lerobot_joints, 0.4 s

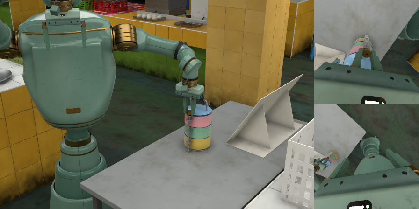R joints 137 10 -91 88 -90 120 -140, 348 10 1328, 0 0 -100, 0 -100 0, 110. L joints 131 123 -130 129 111 -119 -171, 224 487 978, -1 1 -100, -69 -73 0, 24. Torso joints 392. Base. Camera 1684 71 1661, -90 17 -40, 19 98 -1
{"right_j1.pos": 136.7, "right_j2.pos": 10.0, "right_j3.pos": -90.7, "right_j4.pos": 88.3, "right_j5.pos": -89.5, "right_j6.pos": 120.3, "right_j7.pos": -140.3, "right_grip.pos": 100, "left_j1.pos": 131.5, "left_j2.pos": 123.1, "left_j3.pos": -130.0, "left_j4.pos": 128.8, "left_j5.pos": 110.6, "left_j6.pos": -119.4, "left_j7.pos": -171.4, "left_grip.pos": 22, "t1.pos": 391.9, "forward.pos": 0.0, "left.pos": 0.0, "turn_left.pos": 0.0}

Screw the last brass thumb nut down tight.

{"right_j1.pos": 136.8, "right_j2.pos": 9.9, "right_j3.pos": -90.7, "right_j4.pos": 88.1, "right_j5.pos": -89.5, "right_j6.pos": 120.5, "right_j7.pos": -140.4, "right_grip.pos": 100, "left_j1.pos": 140.6, "left_j2.pos": 127.8, "left_j3.pos": -133.2, "left_j4.pos": 128.9, "left_j5.pos": 114.0, "left_j6.pos": -130.1, "left_j7.pos": -172.0, "left_grip.pos": 35, "t1.pos": 390.7, "forward.pos": 0.0, "left.pos": 0.0, "turn_left.pos": 0.0}
